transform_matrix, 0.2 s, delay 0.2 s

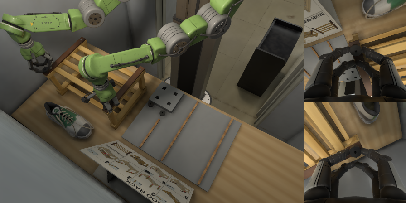R 589 -465 213, 0 0 -100, 89 -45 0, 23, tips 18 -19 146, 18 20 147, -18 5 142, -18 -8 142. L 574 -62 212, 0 1 -100, -32 -95 -1, 23, tips 20 20 147, 18 -19 146, -18 -6 143, -18 8 143. Base. Camera 822 371 1024, -38 -31 -87, -56 82 -4
right matrix: 0.450 0.893 0.000 0.589 0.893 -0.450 0.000 -0.465 0.000 0.000 -1.000 0.213; gripper: 0.023; thumb: 0.018 -0.019 0.146; index: 0.018 0.020 0.147; middle: -0.018 0.005 0.142; ring: -0.018 -0.008 0.142
left matrix: 0.948 -0.317 0.004 0.574 -0.317 -0.948 0.005 -0.062 0.002 -0.006 -1.000 0.212; gripper: 0.023; thumb: 0.020 0.020 0.147; index: 0.018 -0.019 0.146; middle: -0.018 -0.006 0.143; ring: -0.018 0.008 0.143
base: 0.000 0.000 0.000

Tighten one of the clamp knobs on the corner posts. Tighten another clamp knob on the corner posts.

right matrix: 0.552 0.834 0.000 0.587 0.834 -0.552 0.002 -0.465 0.001 -0.001 -1.000 0.212; gripper: 0.009; thumb: 0.019 -0.015 0.146; index: 0.017 0.013 0.145; middle: -0.018 0.013 0.145; ring: -0.018 -0.014 0.145
left matrix: 0.905 -0.426 0.003 0.574 -0.426 -0.905 0.006 -0.060 0.000 -0.007 -1.000 0.213; gripper: 0.009; thumb: 0.018 0.015 0.146; index: 0.019 -0.011 0.144; middle: -0.018 -0.013 0.145; ring: -0.018 0.014 0.145
